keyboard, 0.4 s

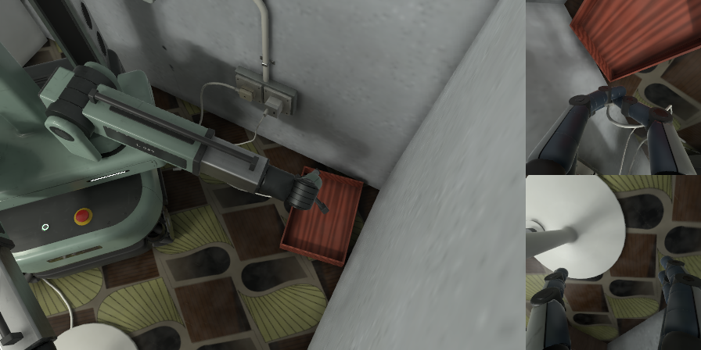R -386 1084 -61, 0 100 0, 96 0 29, 126, tips 0 -75 146, 12 74 147, -12 74 147. L 108 1087 467, 14 87 48, -78 40 -49, 0, tips 0 7 141, 12 9 140, -12 -16 148. Camera 1277, -2 91 42, 100 2 0

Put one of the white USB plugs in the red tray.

L> d44 f72 s34 k23 e1 l8 thumb 0 0 1 middle 0 1 0
